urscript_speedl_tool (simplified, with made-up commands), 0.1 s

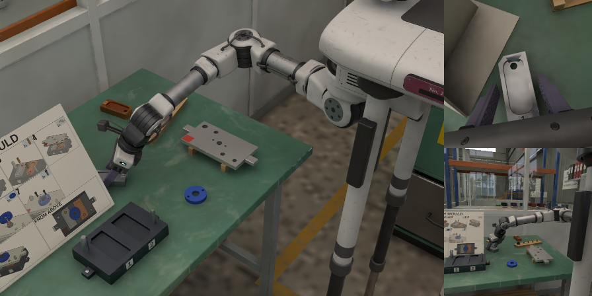R -310 1108 1202, -54 84 1, 1 0 100, 58. Base. Camera 1935, 0 64 76, 100 0 0

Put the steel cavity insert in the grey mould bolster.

speedl(in_tool([0.000, 0.000, 0.000, 0.00, 0.00, 0.00]), a=5)
rq_move(212)
set_base([0.000, 0.000, 0.00])
